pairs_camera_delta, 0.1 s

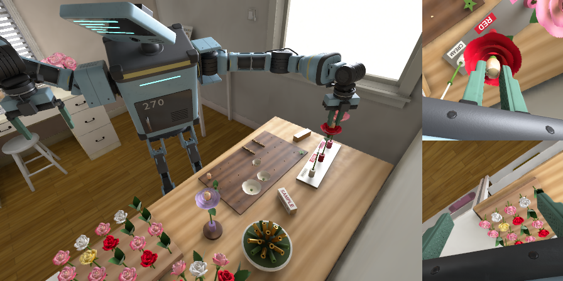R -498 -34 662, 9 77 63, 93 -30 23, 110. L 504 -75 883, 9 77 64, 99 -3 -10, 19. Base. Camera 780, -9 -77 -63

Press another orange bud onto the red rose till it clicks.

R: position x=+0 y=+0 z=+0 | L: position x=+0 y=+1 z=+2 grip=-19 | base forward=+0 left=+0 turn_left=+0.0
